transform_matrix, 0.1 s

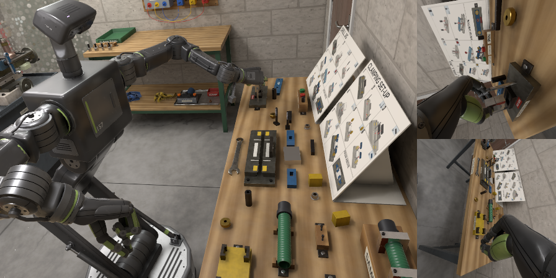R 453 -450 201, 35 -20 -91, 40 91 -4, 0, tips 14 37 124, 18 48 125, 6 44 68, -10 41 60, -22 40 55. L 478 578 89, -11 84 -53, -99 -14 -3, 14, tips 15 -33 124, 23 -62 125, 6 -62 125, -10 -43 56, -22 -42 50. Base. Camera 795 -768 703, -34 77 -54, 94 33 -12
right matrix: -0.844 0.404 0.353 0.453 0.355 0.914 -0.197 -0.450 -0.403 -0.041 -0.914 0.201; gripper: 0.000; thumb: 0.014 0.037 0.124; index: 0.018 0.048 0.125; middle: 0.006 0.044 0.068; ring: -0.010 0.041 0.060; little: -0.022 0.040 0.055
left matrix: 0.100 -0.989 -0.108 0.478 -0.518 -0.144 0.843 0.578 -0.849 -0.028 -0.527 0.089; gripper: 0.014; thumb: 0.015 -0.033 0.124; index: 0.023 -0.062 0.125; middle: 0.006 -0.062 0.125; ring: -0.010 -0.043 0.056; little: -0.022 -0.042 0.050
base: 0.000 0.000 0.000

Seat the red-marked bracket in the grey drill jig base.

right matrix: -0.843 0.404 0.354 0.453 0.355 0.914 -0.196 -0.450 -0.403 -0.040 -0.914 0.201; thumb: 0.015 0.041 0.122; index: 0.018 0.049 0.125; ring: -0.010 0.042 0.061; little: -0.021 0.040 0.055
left matrix: 0.100 -0.989 -0.108 0.480 -0.518 -0.144 0.843 0.578 -0.850 -0.029 -0.527 0.085; gripper: 0.000; thumb: 0.017 -0.053 0.117; index: 0.022 -0.051 0.121; middle: 0.006 -0.053 0.121; ring: -0.010 -0.044 0.056
